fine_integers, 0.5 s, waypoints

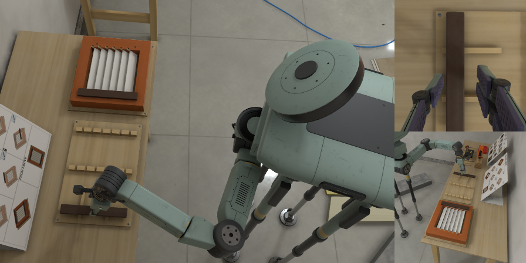R 647 349 72, 30 7 -95, 25 -97 1, 46. Base. Camera 297 673 1451, 8 -44 -89, -95 -30 7
64711,34937,7172,-30448,-3967,-4904,4627,0,0,0

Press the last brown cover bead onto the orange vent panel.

64516,35710,7009,-30387,-3990,-4897,4627,-1,-1,0
